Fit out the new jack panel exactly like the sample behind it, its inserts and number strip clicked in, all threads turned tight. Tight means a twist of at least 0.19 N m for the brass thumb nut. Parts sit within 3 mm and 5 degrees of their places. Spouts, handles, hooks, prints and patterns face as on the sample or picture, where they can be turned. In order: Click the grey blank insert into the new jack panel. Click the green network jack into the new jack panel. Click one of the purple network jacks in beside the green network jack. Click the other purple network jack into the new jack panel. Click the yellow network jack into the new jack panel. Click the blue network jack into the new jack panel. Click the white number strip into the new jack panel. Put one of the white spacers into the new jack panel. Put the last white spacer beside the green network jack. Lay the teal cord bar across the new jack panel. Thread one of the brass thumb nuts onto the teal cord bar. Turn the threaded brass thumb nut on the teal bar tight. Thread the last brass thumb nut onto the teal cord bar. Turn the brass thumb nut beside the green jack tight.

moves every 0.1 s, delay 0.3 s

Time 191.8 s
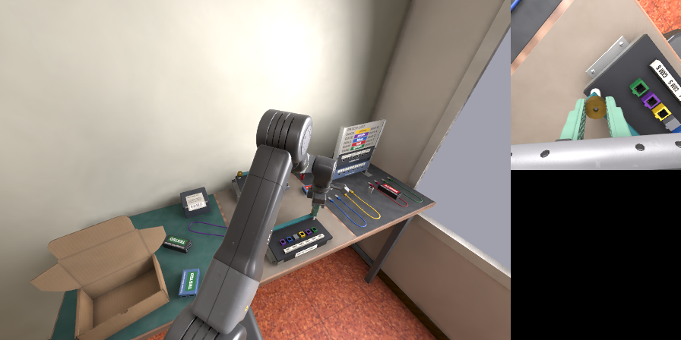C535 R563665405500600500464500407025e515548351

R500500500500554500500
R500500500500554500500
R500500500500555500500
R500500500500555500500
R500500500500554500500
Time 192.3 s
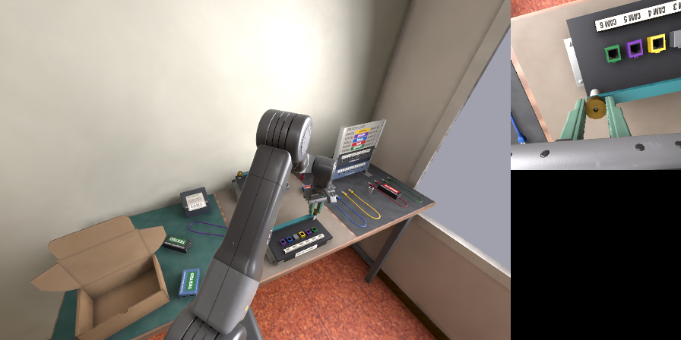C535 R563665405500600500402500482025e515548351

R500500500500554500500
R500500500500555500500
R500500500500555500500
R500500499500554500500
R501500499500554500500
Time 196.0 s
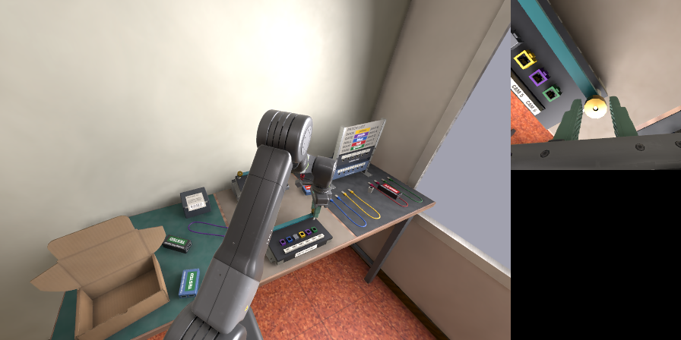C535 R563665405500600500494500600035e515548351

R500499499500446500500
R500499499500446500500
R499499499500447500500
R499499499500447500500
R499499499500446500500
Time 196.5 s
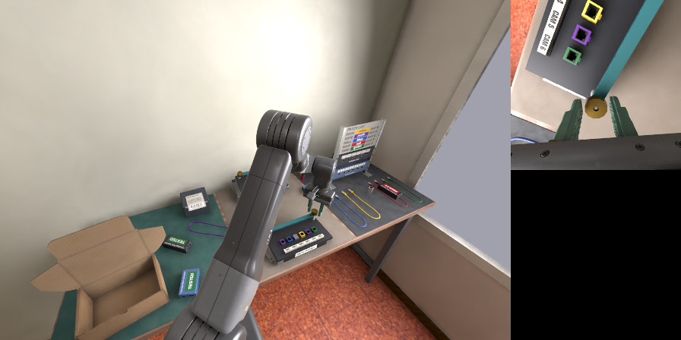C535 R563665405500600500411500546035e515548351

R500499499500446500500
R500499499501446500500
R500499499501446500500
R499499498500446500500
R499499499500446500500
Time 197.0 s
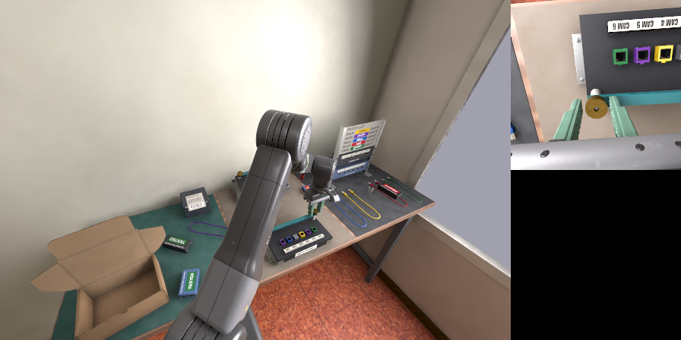C535 R563665406500600499414500448035e515548351

R499499499500446500500
R500499499500446500500
R499499499500446500500
R499499499501446500500
R499499499501459500465
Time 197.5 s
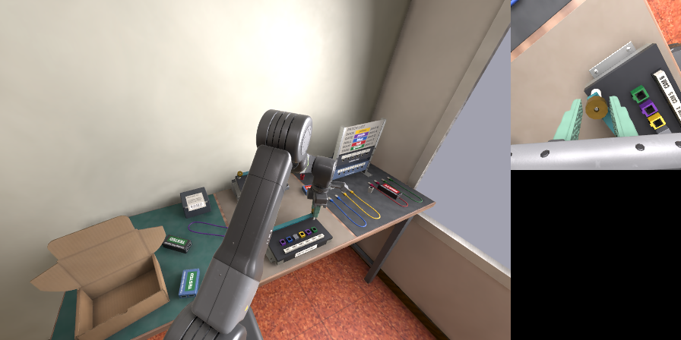C535 R563665405500600500500500400035e515548351

R500499499500480500500
hold
hold
hold
hold
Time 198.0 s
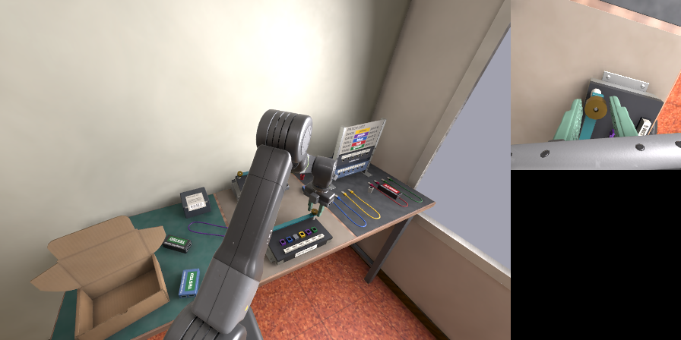C535 R563665406500600500571500430035e515548351

R499499498500513500500
R499499498500534500500
R499499498500549500500
R499499499500554500500
R499499499500554500500
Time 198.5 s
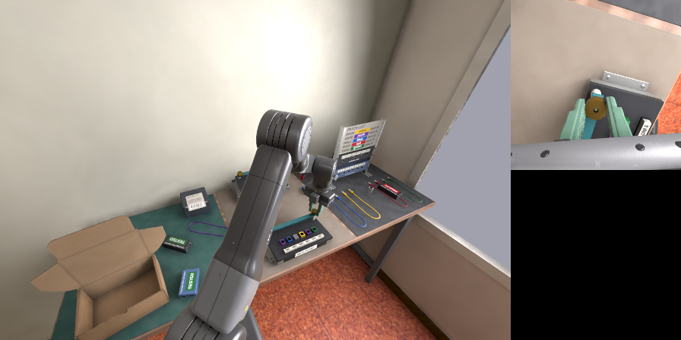C535 R563665406500600500566500425027e515548351

R499499499500554500500
R499499499500554500500
R499499500500554500500
R499499500500554500500
R499499500500554500500
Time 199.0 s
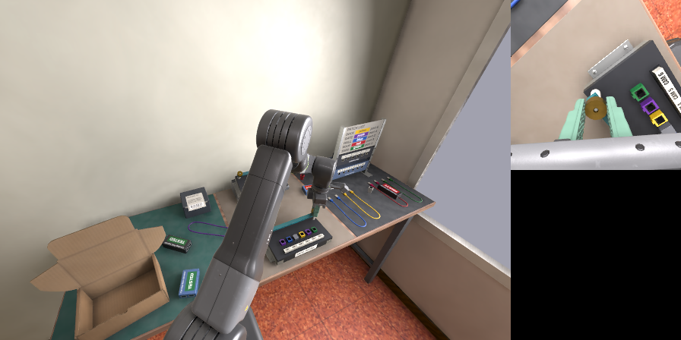C535 R563665405500600500474500403027e515548351

R500499500500554500500
R500499500500554500500
R500499500500554500500
R500499500500554500500
R500499500500554500500
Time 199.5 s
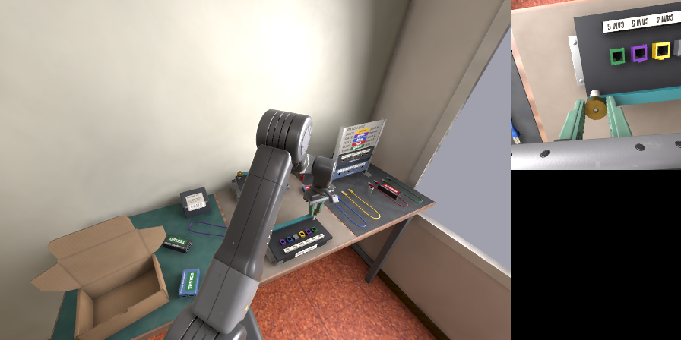C535 R563665405500600500404500473027e515548351

R500499500500554500500
R501499500500553500500
R501499500500553500500
R501499500500554500500
R501499500500554500500
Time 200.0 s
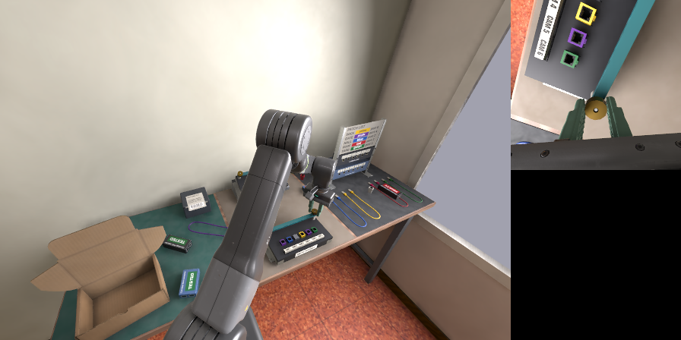C535 R563665405500600500427500568027e515548351

R501499500500554500500
R501499499500554500500
R501499499500554500500
R501499499500554500500
R501499499500554500500
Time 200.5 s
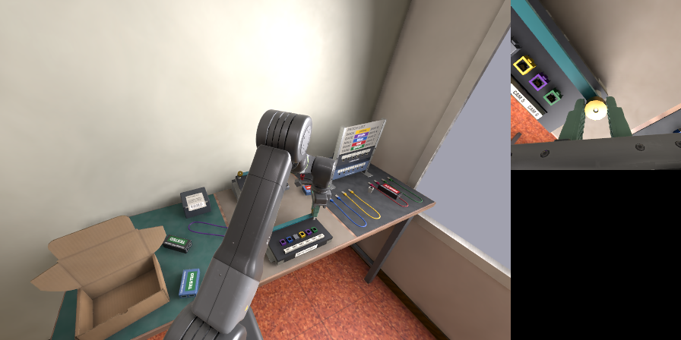C535 R563665405500600500520500598027e515548351

R501499498500554500500
R501499498500554500500
R501499498500554500500
R500499498500542500500
R500499498500520500500
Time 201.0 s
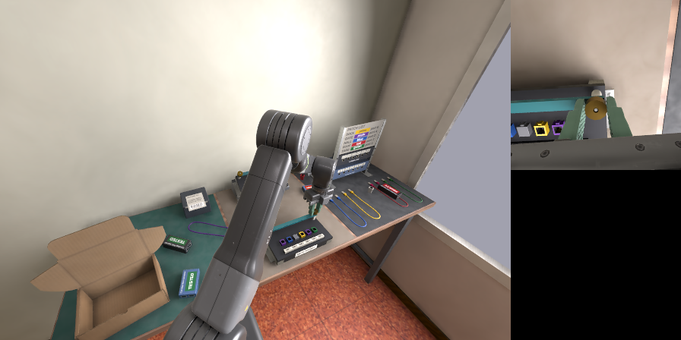C535 R563665406500600500594500533027e515548351

R500499498500505500500
hold
hold
R500499498500500500510
R500499498500500500508
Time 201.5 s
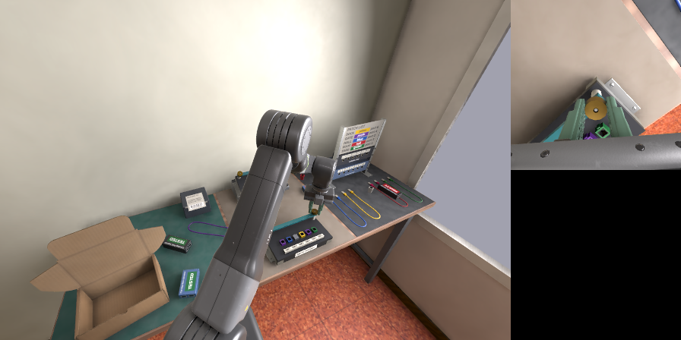C535 R563665406500600500597500475027e515548351

hold
hold
R500499499500487500500
R499499499500465500500
R499499499501451500500
R499499499501447500500
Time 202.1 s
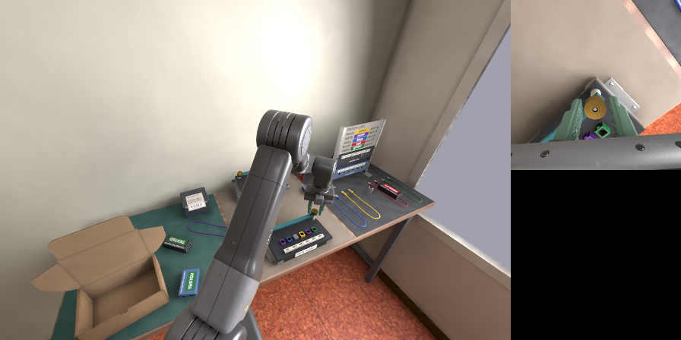C535 R563665405500600500597500477035e515548351

R500499499500446500500
R500499499500446500500
R499499499500446500500
R499499499500446500500
R499499499500446500500
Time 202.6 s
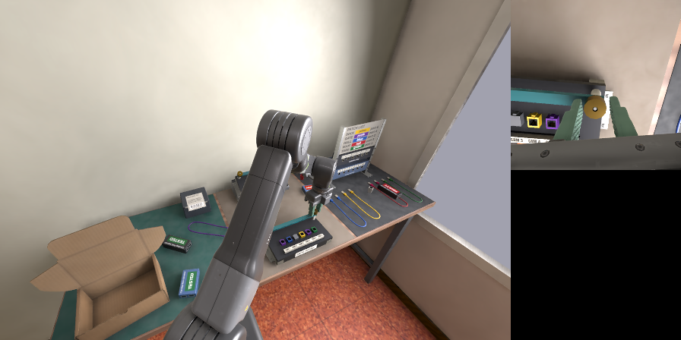C535 R563665406500600500576500565035e515548351

R500499499500446500500
R500499499500446500500
R499499499500446500500
R499499499500446500500
R500499499500446500500
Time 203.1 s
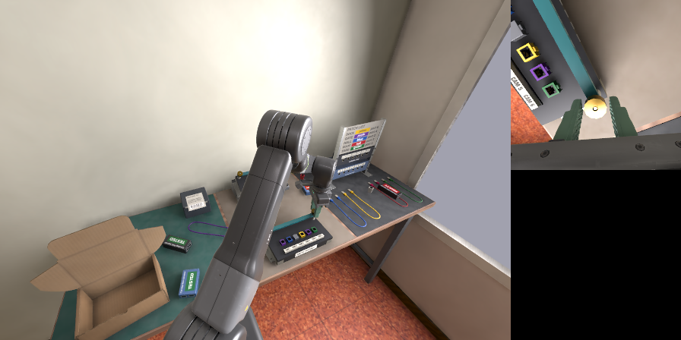C535 R563665406500600500484500599035e515548351

R500499498500446500500
R500499498500446500500
R499499499500446500500
R499499499500447500500
R499499499500447500500
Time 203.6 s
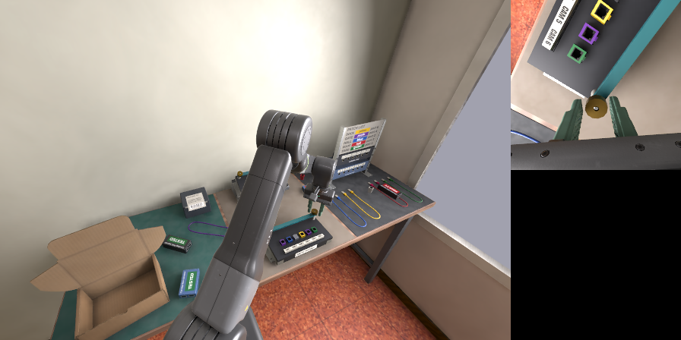C535 R563665405500600499407500537035e515548351

R500499499500446500500
R500499499500446500500
R500499499500446500500
R499499499500446500500
R499499499500446500500
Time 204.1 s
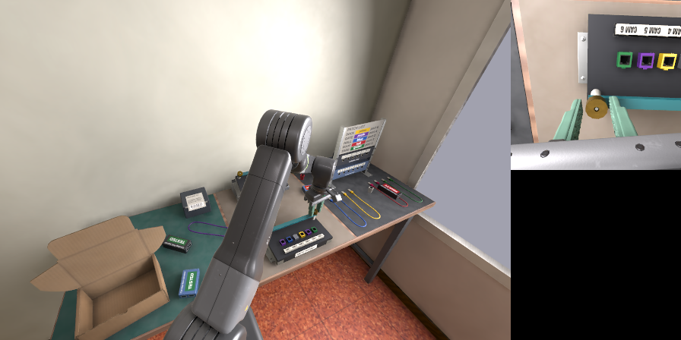C535 R563665405500600500420500440035e515548351

R499499499500446500500
R500499499501446500500
R500499499501446501500
R499499499500446500500
R499499499500458500465
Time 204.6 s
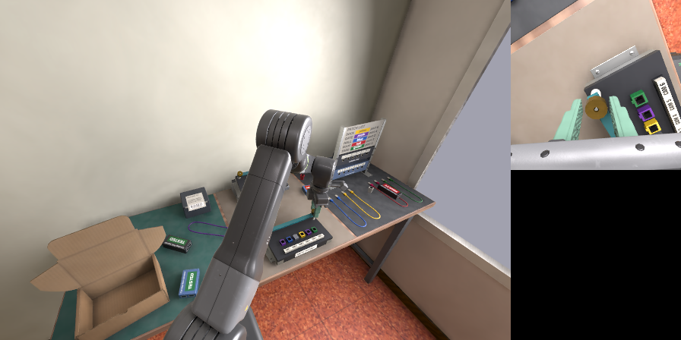C535 R563665405501600500511500401035e515548351

R499499499500480500500
hold
hold
hold
hold
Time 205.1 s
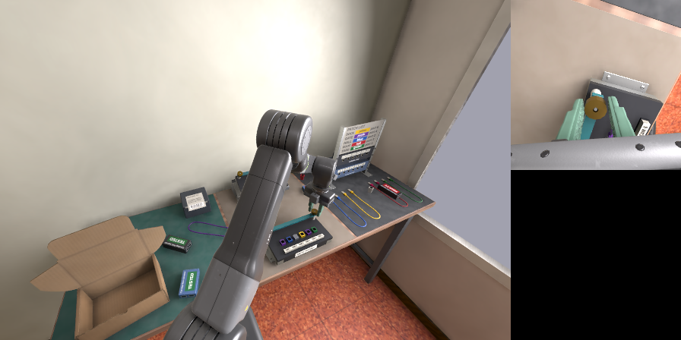C535 R563665406500600500572500430027e515548351

R499499499500513500500
R500499499500534500500
R499499499500549500500
R499499499500553500500
R499499499500554500500
R499499499500554500500
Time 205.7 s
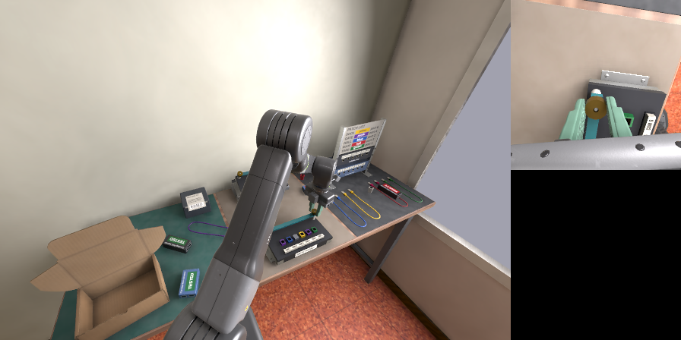C535 R563665406500600500553500415026e515548351

R499499499500554500500
R499499499500554500500
R499499500500554500500
R500499500500554500500
R500499500500554500500
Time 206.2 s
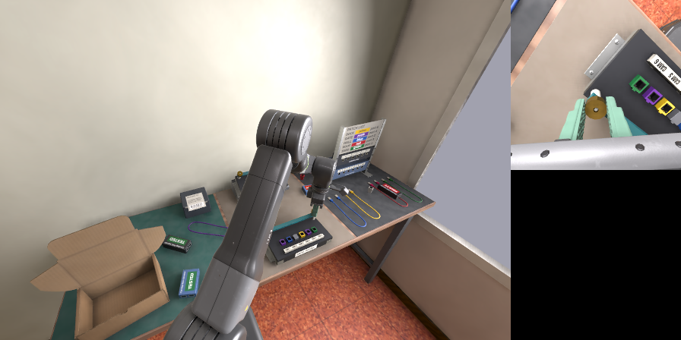C535 R563665405500600500455500411026e515548351

R500499500500554500500
R500499500500554500500
R500499500500554500500
R500499500500554500500
R500499500500554500500
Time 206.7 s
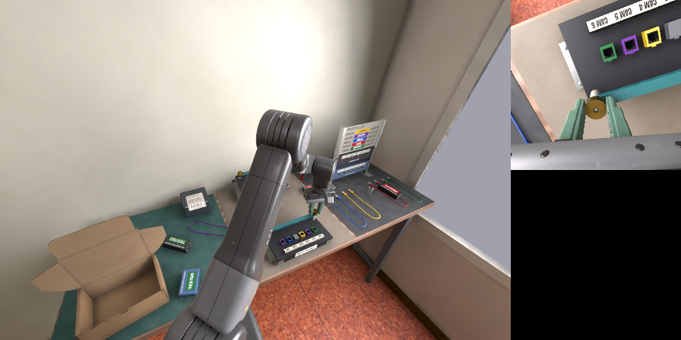C535 R563665405500600500400500493026e515548351

R501499500500554500500
R501499500500554500500
R501499500500554500500
R501499500500554500500
R501499500500554500500
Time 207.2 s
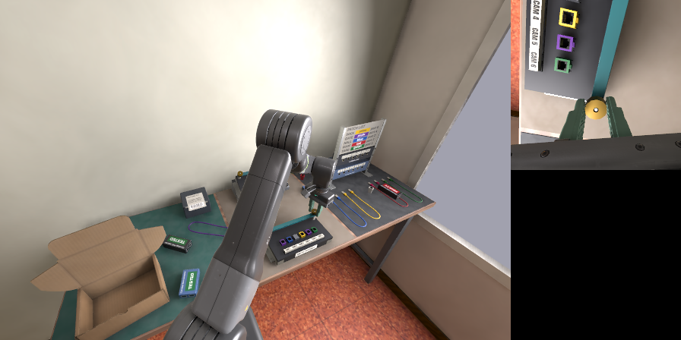C535 R563665405500600500442500582026e515548351

R501499499500554500500
R501499499500554500500
R501499499500554500500
R501499499500554500500
R501499499500554500500
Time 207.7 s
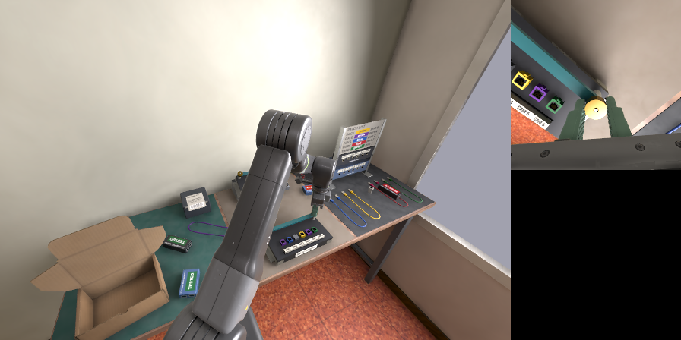C535 R563665406500600500540500592026e515548351

R501499498500554500500
R501499498500554500500
R500499498500542500500
R500499498500520500500
hold
